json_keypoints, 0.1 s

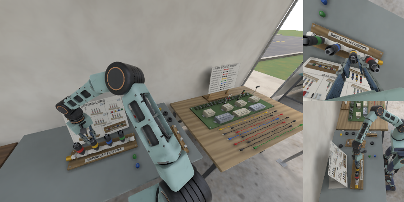R 462 348 170, 0 1 -100, -61 79 1, 27. Base. Camera 1 106 755, 74 -27 -62, -34 -94 0
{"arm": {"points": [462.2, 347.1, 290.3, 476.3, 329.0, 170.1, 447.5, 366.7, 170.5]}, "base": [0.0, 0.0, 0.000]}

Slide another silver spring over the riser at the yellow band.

{"arm": {"points": [462.5, 346.9, 291.2, 474.9, 331.1, 171.1, 449.6, 364.2, 171.3]}, "base": [-0.1, -0.1, 0.000]}
